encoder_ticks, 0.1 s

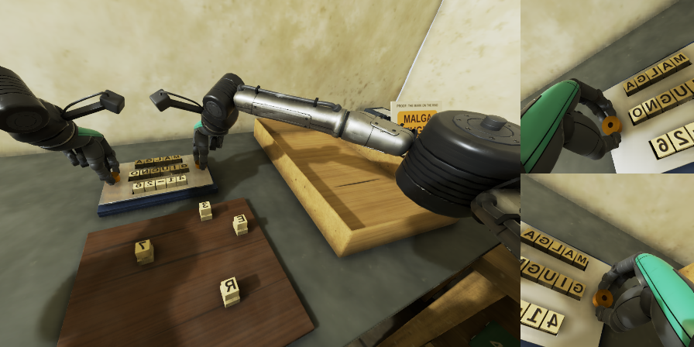R joints 120 19 -95 72 75 -59 55, 720 11 46, -1 15 -99, 99 12 1, 21, tips 13 29 124, 24 65 125, 6 65 126, -10 41 57, -22 41 52. L joints 133 50 -110 96 73 -62 69, 680 204 46, 3 -13 -99, -97 -24 1, 21, tips 16 -28 124, 24 -64 125, 6 -64 125, -10 -40 59, -21 -40 53. Torso joints 80. Base. Head -13 14. Camera 258 -21 332, 79 -22 -57, -21 -97 8
3415,2265,967,2866,2897,1372,2671,21,13,29,124,24,65,125,6,65,126,-10,41,57,-22,41,52,3563,2612,797,3145,2877,1346,2838,21,16,-28,124,24,-64,125,6,-64,125,-10,-40,59,-21,-40,53,80,0,0,2048,1898,2208

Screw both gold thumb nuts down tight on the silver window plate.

3441,2194,943,2848,2804,1219,2991,6,19,56,114,22,51,121,5,51,120,-10,42,56,-22,41,51,3534,2650,832,3088,3069,1454,2421,6,17,-54,114,22,-51,121,5,-51,120,-10,-41,57,-21,-41,52,78,0,0,2048,1897,2208
